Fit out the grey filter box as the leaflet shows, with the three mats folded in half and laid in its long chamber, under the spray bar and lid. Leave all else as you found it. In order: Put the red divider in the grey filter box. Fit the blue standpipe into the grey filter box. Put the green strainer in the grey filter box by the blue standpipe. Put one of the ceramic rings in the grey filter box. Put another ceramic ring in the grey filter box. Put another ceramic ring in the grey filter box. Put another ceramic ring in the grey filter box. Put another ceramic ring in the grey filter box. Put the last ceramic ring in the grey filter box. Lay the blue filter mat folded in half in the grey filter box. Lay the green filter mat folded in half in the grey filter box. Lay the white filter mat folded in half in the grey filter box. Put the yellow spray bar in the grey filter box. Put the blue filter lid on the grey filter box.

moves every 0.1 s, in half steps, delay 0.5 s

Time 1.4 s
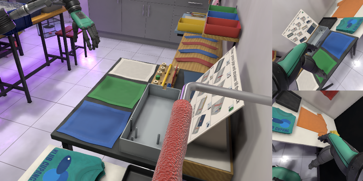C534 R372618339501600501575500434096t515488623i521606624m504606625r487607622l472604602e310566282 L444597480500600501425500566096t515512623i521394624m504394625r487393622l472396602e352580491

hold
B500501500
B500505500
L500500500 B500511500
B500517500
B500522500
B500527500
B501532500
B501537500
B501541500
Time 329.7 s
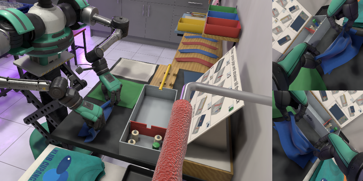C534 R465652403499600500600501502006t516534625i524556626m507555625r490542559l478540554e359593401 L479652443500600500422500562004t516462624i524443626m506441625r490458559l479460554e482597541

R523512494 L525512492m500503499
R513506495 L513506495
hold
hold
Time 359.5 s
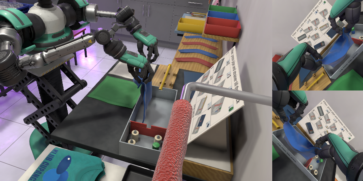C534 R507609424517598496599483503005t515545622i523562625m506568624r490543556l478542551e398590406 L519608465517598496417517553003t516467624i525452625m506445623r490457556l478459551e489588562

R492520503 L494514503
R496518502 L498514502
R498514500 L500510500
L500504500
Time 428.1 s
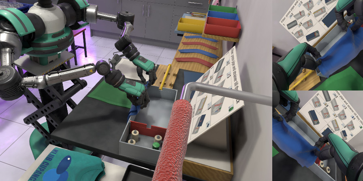C534 R509638421520598494598479494002t516539622i524557625m507556624r490543556l478542551e393606407 L521639466520598495413520546002t516462623i523445625m507445625r490457556l478458551e489595565

R523530494498500496500 L523532494e499508492
R521532494498500496500e513508509 L521532494498500496500
R523530494498500496500e515506510 L523528494498500496500
R523528494499500494500 L523528494498500496500
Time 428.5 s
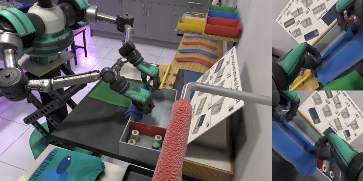C534 R514644420522597494597477495002t516539622i524557625m507556624r490543556l478542551e397608409 L526645464522597494414522545002t516462623i523445625m507445625r490457556l478458551e489598564

R525528494 L525528494498500496500
R527524495498500496500 L527524493499500494500
R529520493499500494500 L529522493499500494500
R523518494499500494500 L525516492498500496500
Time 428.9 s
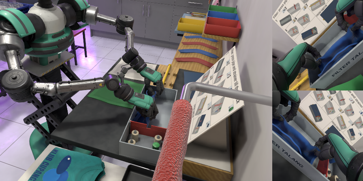C534 R520651418525597493597475495002t516539622i524557625m507556624r490543556l478542551e401611412 L532653463525597494414525545002t516462623i523445625m507445625r490457556l478458551e488601562

R519510496 L517510496498500496500
R510504497 L508504499
L502502500
hold
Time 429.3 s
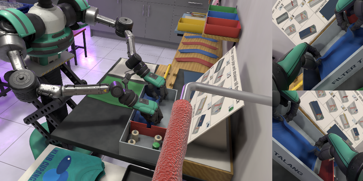C534 R525656417527596492596472495002t516539622i524557625m507556624r490543556l478542551e404613415 L537658461528596493415528545002t516462623i523445625m507445625r490457556l478458551e487603560

hold
R502500498498500496500 L502500498498500498500
R504500496499500494500 L504500496499500494500
R507500495497500490500 L507502495497500490500
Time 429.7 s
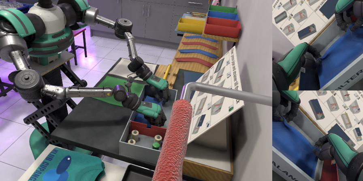C534 R528659416529595492595470495002t516539622i524557625m507556624r490543556l478542551e407614417 L540660461530595492416530545002t516462623i523445625m507445625r490457556l478458551e486604558

R509500493497500488500 L509500493497500488500
R509502495497500488500 L509502493497500490500
R506502497497500492500 L507500495497500492500
R502500498498500496500
hold
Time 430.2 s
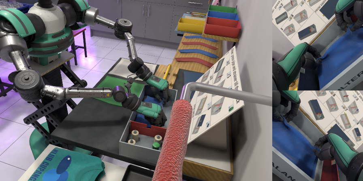C534 R529658416533594491594466496002t516539622i524557625m507556624r490543556l478542551e407615417 L541660460533594491417533545002t516462623i523445625m507445625r490457556l478458551e486605557

R500500500
hold
Lt500491497m499507497
Rt500502499i499498499m499500499r500499502l500499501 Lt500496499i500503499m499502499r500501502l500501501
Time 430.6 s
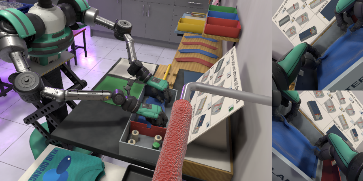C534 R530659415539592489592461496002t516540622i524557625m507556624r490543556l478542551e406616418 L542660459538592489419539544002t516462623i523445625m507445625r490457556l478458551e486606556

Rt499493501i500506500m500507500r500498506l500499503 Lt499505501i500494500m499493500r500501504l501501502
Rt499487502i500511500m500511501l501497506 Lt499512501i500488500m500487500r500500506l501502507
Rt499486503i500511501m500511502l501498507 Lt499513502i500488500m500488500r500501504
Rt499487502i500506501m500506501r500500502 Lt500512501
Rt499489501r500500502 Lt500510501r500500502l500500502
Rt500490501r500500502 Lr500500502
Rt500491501r500500502 Lt500507501
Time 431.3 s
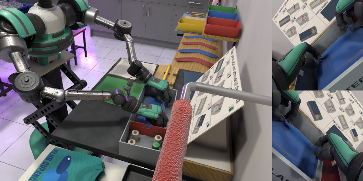C534 R531659415539591489592461496005t516538622i524558625m506559624r490541558l478541552e406617418 L542660459539592489419539544004t516462623i524443625m506443625r490458558l478459552e486606556

Rr500500502 Lt500507501i500501500r500500502
Rr500500502 L500504500r500500502
Lr500501501
Rt500493501 Lr500501501
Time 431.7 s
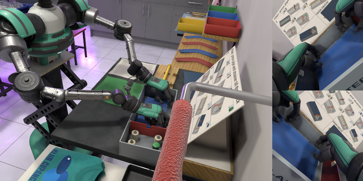C534 R531658415539591489592460496027t515527624i524569626m506569625r490541563l479539559e406616418 L543659459539592489419539544028t515474624i524431625m506431625r490459563l479460559e486606556

R498504498 L500502500
R496496500 L498494500
R494484499500500502500 L496482502502500502500
R492466499501500506500 L492464503501500506500t500504501e507476507
R492452501503500508500t500497501 L490450503501500508500e509468507
R489448505503500510500t500503500 L488448503503500510500t500496500
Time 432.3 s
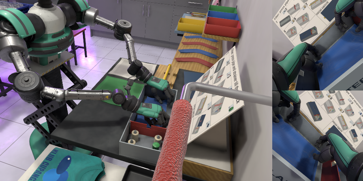C534 R531658415539591489592460496029t515525624i524569626m506569625r490541566l479539559e406616418 L543659459539592489419539544029t515475624i524432625m506431625r490460566l479460559e486606556

R487456505503500514500t500506500 L487456505505500515500t500495499
R488458503504500519500t500506499 L489458505504500519500
R490458503506500519500 L489458505506500519500
R489460505506500519500 L487460505506500519500t500499500
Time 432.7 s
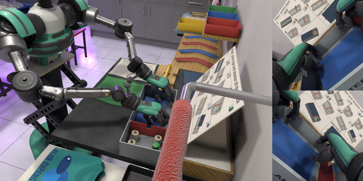C534 R529652415536593490593464496035t515519625i524568626m506569625r490541566l479539559e405613416 L541653459535593490418536544034t515480625i524432625m506431625r490460566l479460559e487602558

R487462505504500519500 L488460503504500519500
R490468503502500516500 L490468503504500517500
R494474503503500512500 L492476501503500510500
R496486502 L496488502501500506500
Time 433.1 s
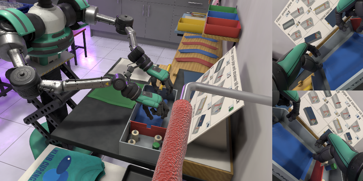C534 R526645416527596493596473495029t515524625i524568626m506569625r490541566l479539559e406609415 L539646460526596493415527545029t515476624i524432625m506431625r490460566l479460559e488599559

hold
hold
hold
R489498511500502502500t500494500i500506500m500506500e493494493 L491498513t500506500i500494500m500495500
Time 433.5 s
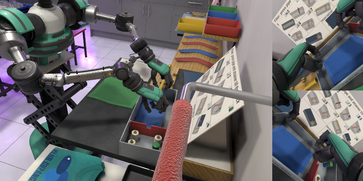C534 R524637417514599496599485494029t515525624i524568626m506569625r490541566l479539559e410603415 L536638461514599496412514546028t515475624i524432625m506431625r490460566l479460559e488594558

R477496526t500488500i500511500m500511500e483494488 L479494526502500502500t500511500i500488500m500489500
R462490542500502502500t500484500i500515500m500515500e474494481 L466490543t500516500i500484500m500485500
R450486553502504504500e470498481 L454486554502502504500e508488559
R444486559501504506500 L450488559501502506500
